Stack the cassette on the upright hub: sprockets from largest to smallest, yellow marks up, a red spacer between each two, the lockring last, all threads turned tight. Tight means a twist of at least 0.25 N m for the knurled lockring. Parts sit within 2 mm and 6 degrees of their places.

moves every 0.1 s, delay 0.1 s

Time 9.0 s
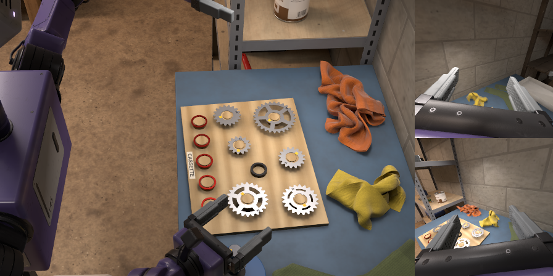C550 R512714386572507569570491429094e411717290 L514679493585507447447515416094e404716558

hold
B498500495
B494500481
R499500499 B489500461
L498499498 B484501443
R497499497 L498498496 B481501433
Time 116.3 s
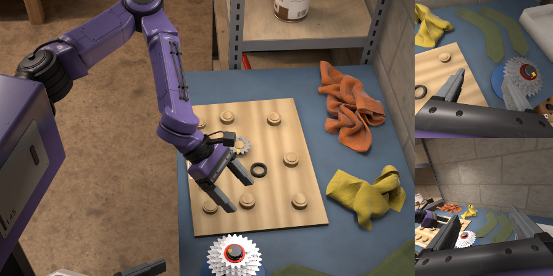C550 R483714351589507545546491412094e359717289 L513765433564569467454500411073e456711530

L505515567500474499500
L505515568500474499500
L504515567500473499500
L504515568500473498500
L504514567501473498500
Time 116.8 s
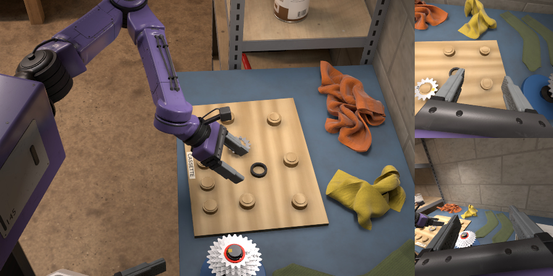C550 R483714351589507545546491412094e359717289 L515770456572568487483500401073e445716540

L504515567501474498500
L504516566501474498500
L503520563501474499500
L502526552501476499500
L501531539501479499500
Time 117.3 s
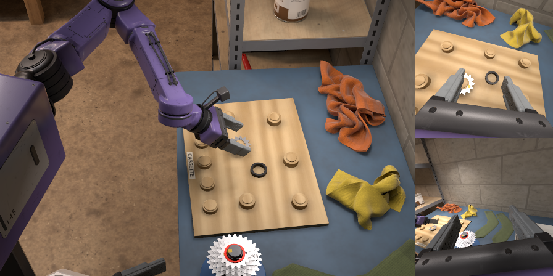C550 R483714351589507545546491412094e359717289 L517776484574566516521500402073e435720545

L501531523501484499500
L500527512501489499500
L500518505500493499500
hold
hold
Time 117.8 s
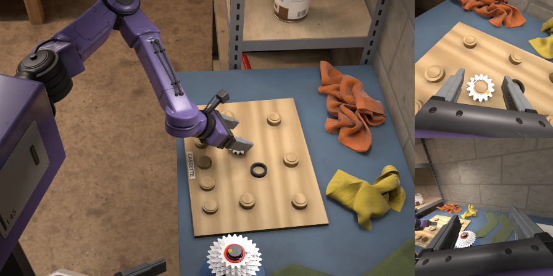C550 R483714351589507545546491412094e359717289 L517787494569565532542500409073e439720543

hold
L500500500
hold
L500501500
L501507500
L501513500
L501516500e504505496
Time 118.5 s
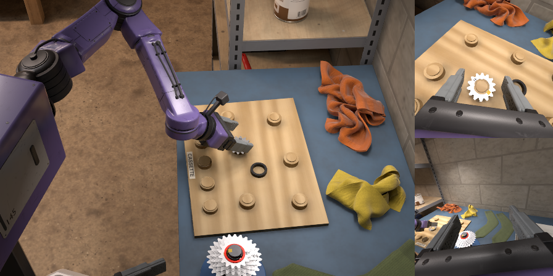C550 R483714351589507545546491412094e359717289 L517788494569565533543500410073e440720543

L500515500500501500500e504505497
hold
hold
L500501500500500500500
L500501500
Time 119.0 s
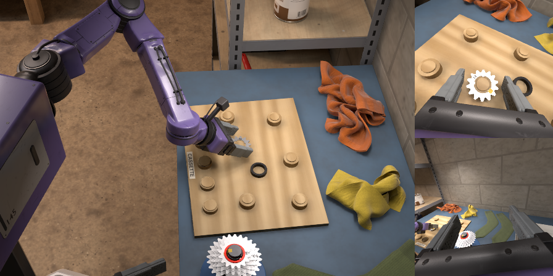C550 R483714351589507545546491412094e359717289 L518793494569564532542500409073e442722542

L500501500500500500460
L500501500500500500460
L500500500500500500460
L500500500500500500490
L500500500500500500490
L500500500500500500490
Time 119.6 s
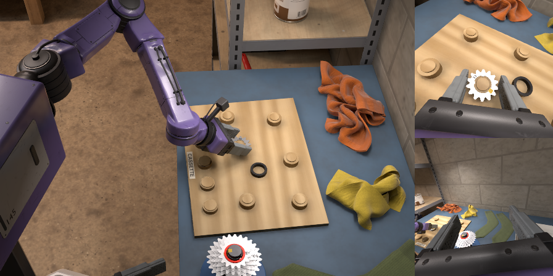C550 R483714351589507545546491412094e359717289 L518793494569564532542500409059e442722542

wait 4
L500494500500501500500
L500486499500503500500
L500474495500507500500
L499466488500512500500
L498462472500517500500
L498463457500521500500
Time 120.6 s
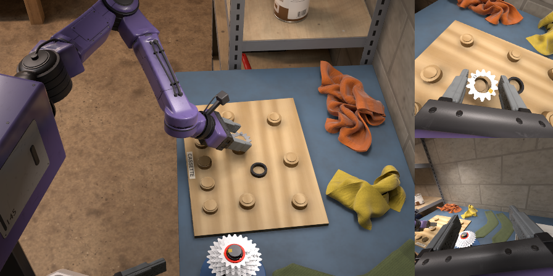C550 R483714351589507545546491412094e359717289 L518788493571565528537500407059e438721544

L497467442500525500500
L496472434500526500500
L496474430500527499500
L495476429500527499500
L494476429500527500500
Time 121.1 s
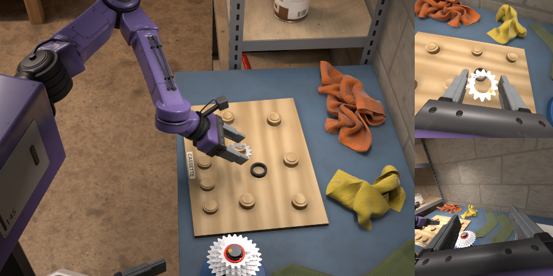C550 R483714351589507545546491412094e359717289 L516774470576564503504500400059e440719543

L494476429500527500500
L494476429500527500500e527488480
L495477429500527500500
L494479428499527500500
L494480428499527500500
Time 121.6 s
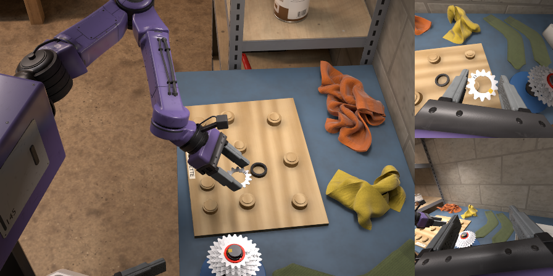C550 R483714351589507545546491412094e359717289 L514765443573564477468501405059e450714536

L494484427499527500500
L494486426500527500500
L493491426500527500500
L493496428499526500500
L494504437499524500500
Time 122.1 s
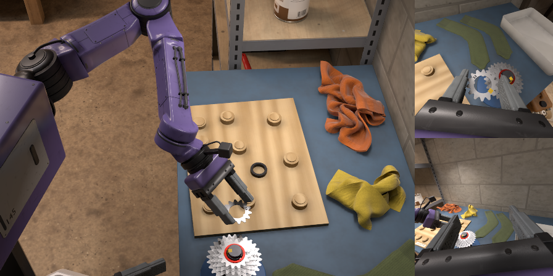C550 R483714351589507545546491412094e359717289 L512760415560565453437501422059e462709523

L495511448499521500500
L497517465499516500500
L498519480499512500500
L499516492
hold
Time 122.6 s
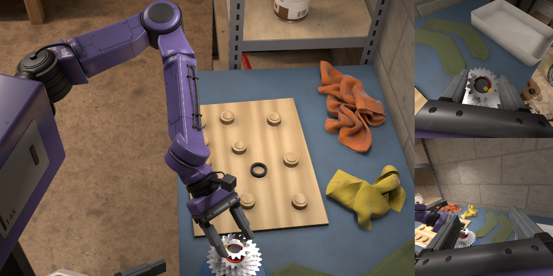C550 R483714351589507545546491412094e359717289 L510764398547564439420500440059e469709512

hold
hold
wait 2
L501501501
L501503501
L501505501
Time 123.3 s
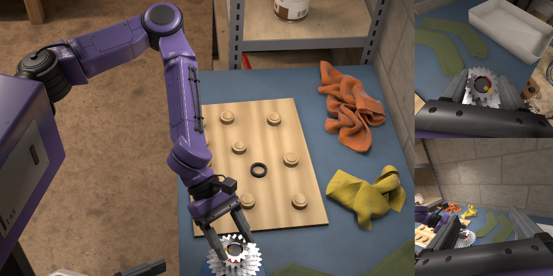C550 R483714351589507545546491412094e359717289 L510766398545564438419500441059e469710512

L500506500
L500507500
L499507500
L500508500
L500508500
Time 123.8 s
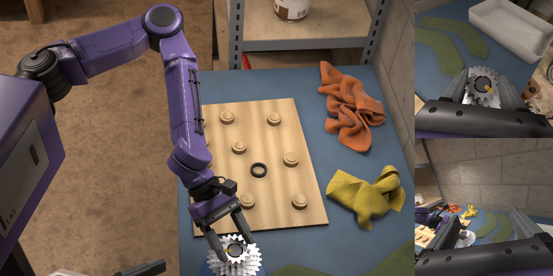C550 R483714351589507545546491412094e359717289 L510767398546564438419500441059e469711511

hold
hold
hold
hold
L500500500500500500511
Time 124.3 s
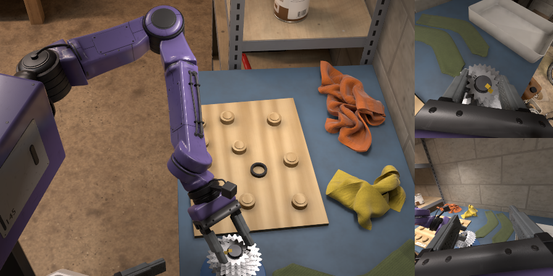C550 R483714351589507545546491412094e359717289 L510770398546564438419500441059e470712511

L500499500
L500491500
L501483501500499500500e498495503
L502473507500496500500
L504469516500492500500
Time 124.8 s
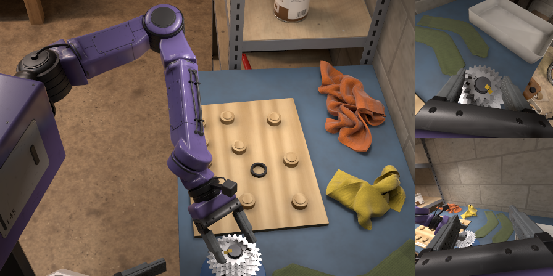C550 R483714351589507545546491412094e359717289 L510767398546564438420500441070e469712512

L509479534500487500500
L513493551500483500488
L517509566500479500500
L519517573500478500500
L520521576500477500500
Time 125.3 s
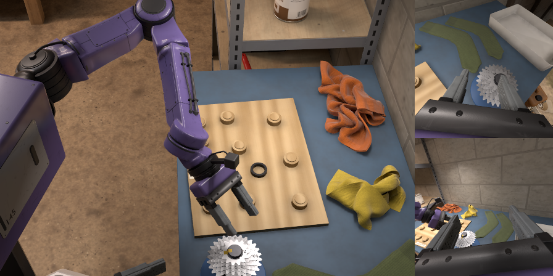C550 R483714351589507545546491412094e359717289 L515762414557564448432500426058e464710520

L519522576500477500500
L519522576501476500500
L519522577501476500500
L519522577501476500500
L519523577500477500500
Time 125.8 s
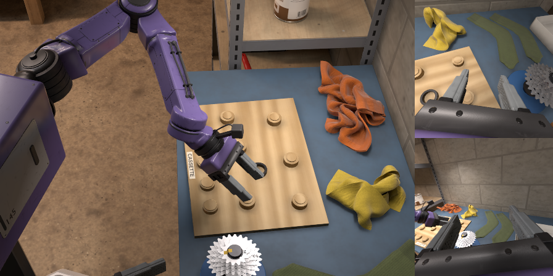C550 R483714351589507545546491412094e359717289 L522771443570564468458500409058e452715534

L519524575500477500500
L517526570500478500500
L514530557500480500500
L510535542500483500500
L506534525500487500500
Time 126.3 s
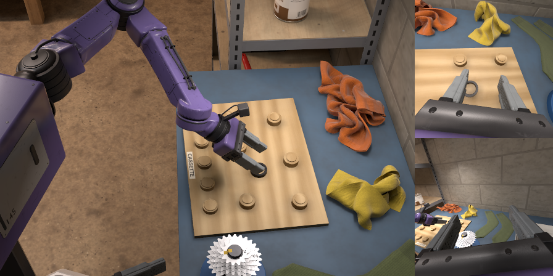C550 R483714351589507545546491412094e359717289 L529781470576564489486500401058e442719542

L503529513501491500500
L501519504
hold
hold
hold
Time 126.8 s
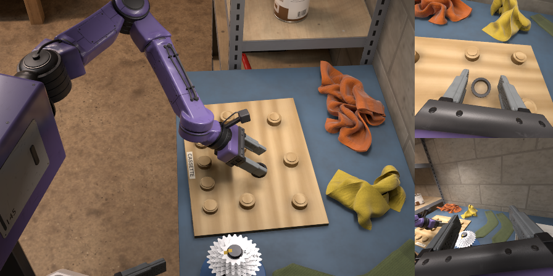C550 R483714351589507545546491412094e359717289 L530790474577564497496501400058e445721540

hold
L500505501
L500510501
L500515501
L500516501
L500514501
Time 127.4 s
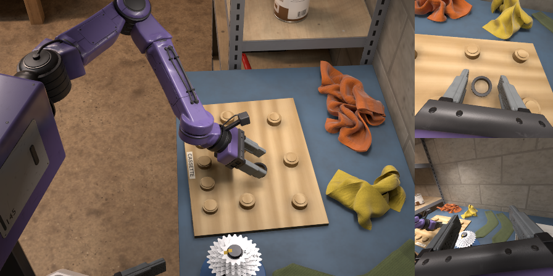C550 R483714351589507545546491412094e359717289 L530792474577564497496501400058e446721539

L500511500
hold
hold
hold
hold
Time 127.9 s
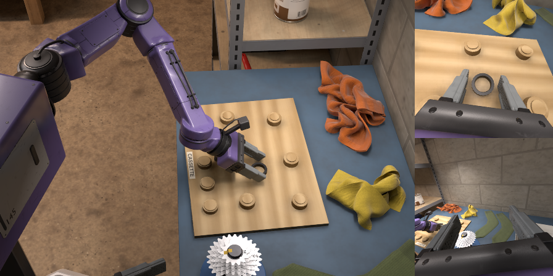C550 R483714351589507545546491412094e359717289 L530796474577564497496501400058e447722538

L500500500499500500460
L500500500499500500460
L500500500500500500460
L500500500500500500490
L500500500500500500490
L500500500500500500490
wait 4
L500494500
L500487500500501500500
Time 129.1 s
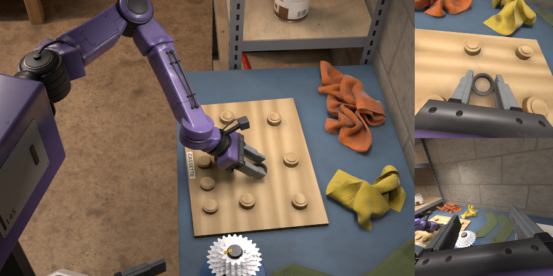C550 R483714351589507545546491412094e359717289 L530796474577564497496500400042e447722538

L499475497500503500500
L498467491500506500500
L495460479500508500500
L492459466500510500500e499495501
L488460453500512500500e508494495
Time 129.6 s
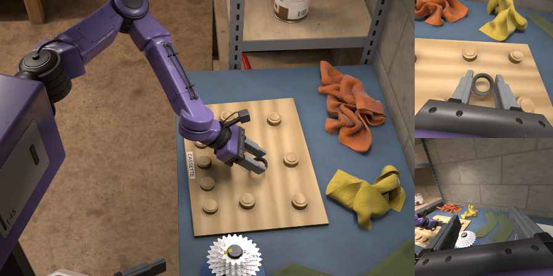C550 R483714351589507545546491412094e359717289 L529787472577564493491500400042e444720540

L486462443500513500500e516494489
L484463438500514500500e521489484
L484464436500514500500
L483465435500514500500
L483466435500514500500
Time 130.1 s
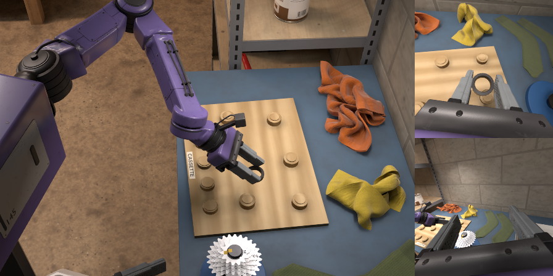C550 R483714351589507545546491412094e359717289 L524773452574564481475500403042e450717536

L483469434500514500500
L483471433500514500500
L482477431500514500500
L482482430499514500500
L482489431499514500500
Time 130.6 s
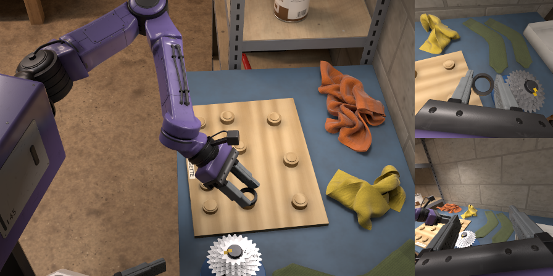C550 R483714351589507545546491412094e359717289 L518761426570564468457501410042e461710524

L483495434499513500500e525497455
L485504443500512500500
L487512455500510500500
L492518471500508500500
L495519484
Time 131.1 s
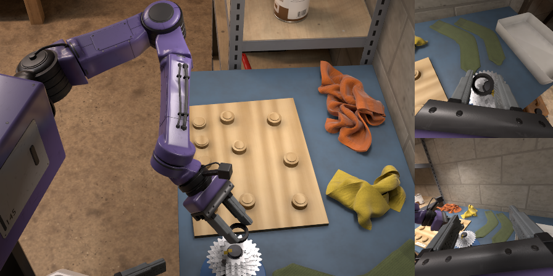C550 R483714351589507545546491412094e359717289 L512759402563564457443501418042e470708508

L498514494499503500500
hold
hold
hold
hold
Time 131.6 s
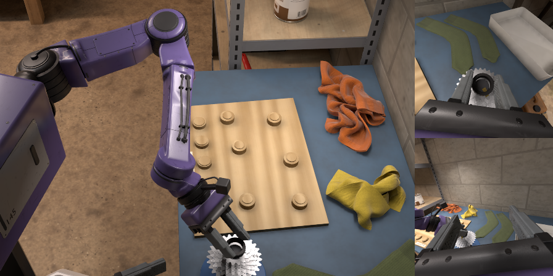C550 R483714351589507545546491412094e359717289 L511764398561564453439500421042e472710505

L500501500
L500502500
L500503500
L500504500
L500505500
L500505500
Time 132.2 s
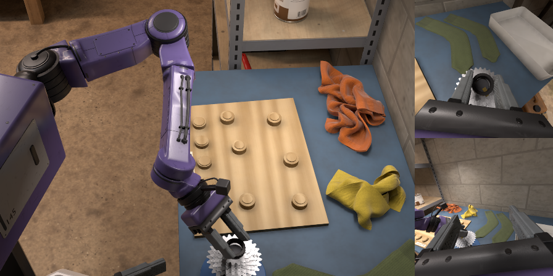C550 R483714351589507545546491412094e359717289 L511765398561564453439500421042e472711505

L500506500
L500505500
L500505500
L500503500
hold
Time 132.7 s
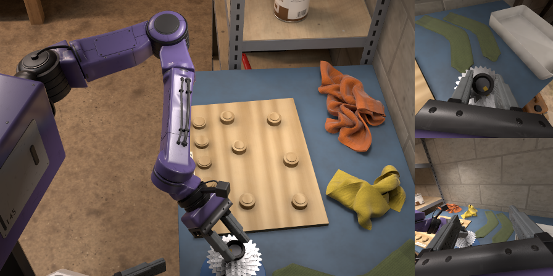C550 R483714351589507545546491412094e359717289 L511767398561564453439500421042e472712505

L500500500
hold
hold
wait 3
L500500500500500500511
hold
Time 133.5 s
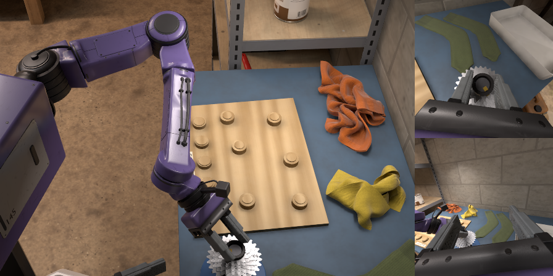C550 R483714351589507545546491412094e359717289 L511767398561564453439500421042e472712505

hold
hold
L500500500501500501500
L500501500505500505500
L500501500509500511500
L500502501512500515500
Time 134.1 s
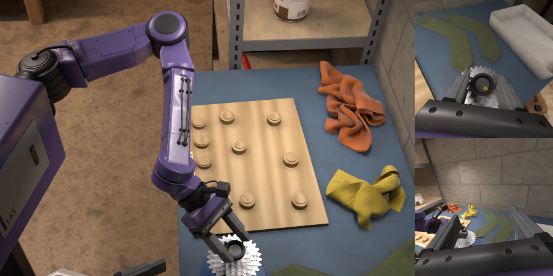C550 R483714351589507545546491412094e359717289 L511767398561565454439500421053e472711505

L499501501514500518500
L499502501514500519500
L498501501515500519500
L498502501514500519500
L497502501514500519500
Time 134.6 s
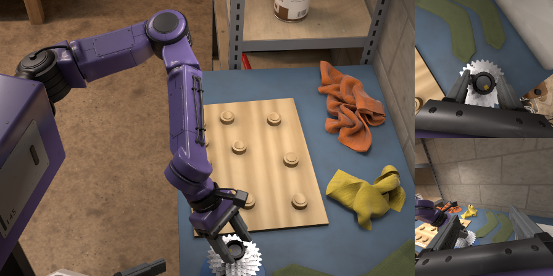C550 R483714351589507545546491412094e359717289 L511768399544583467439501420053e473705498

L497502501514500519500
L498502501514500519500
L498502501514500519500
L498502502515500519500
L497502502515500518500
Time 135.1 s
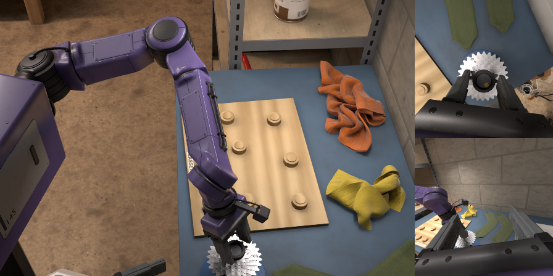C550 R483714351589507545546491412094e359717289 L510769399521596484439500421053e475702487

L497502502513496518500
L497502501508478514500
L498501500504457509500
L499500500502439503500
L500500500501431501500
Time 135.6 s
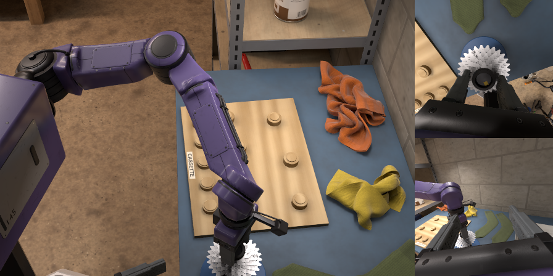C550 R483714351589507545546491412094e359717289 L509770399500600500453500412053e475702476

L500499500500427500500
L500500500500427500500
L500500501500426500500
L500501501500426500500
L500500500500426499500
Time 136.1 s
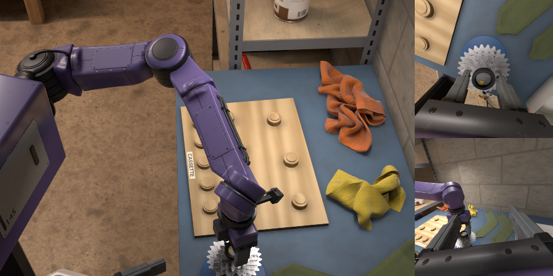C550 R483714351589507545546491412094e359717289 L509770399499600500544501410053e475704475

L500500500500426499500
L500499500500426500500
L500500500500430500500
L500500500500448500500
L500500500500469500500
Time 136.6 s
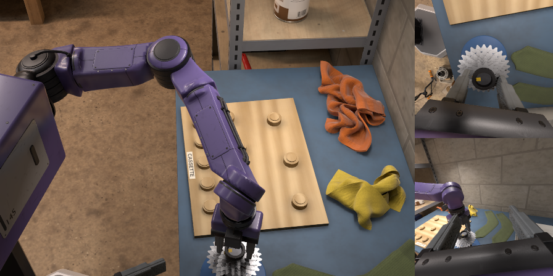C550 R483714351589507545546491412094e359717289 L509770399500600500599500486053e476706476

hold
L500500500500496500460
L500500500500499500460
L500500500500500500460
L500500500500500500490
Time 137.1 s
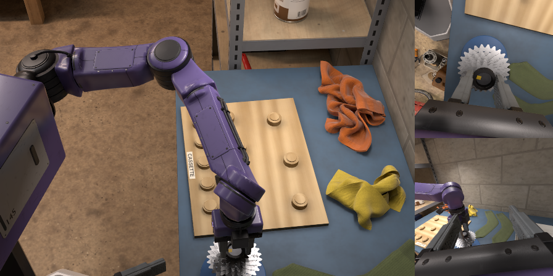C550 R483714351589507545546491412094e359717289 L509770399500600500599500513042e476706476

L500500500500504500490
L500500500500523500490
L500501500500544500500
L500501500500563500500
L500501500500571500500
L500501500500574500500
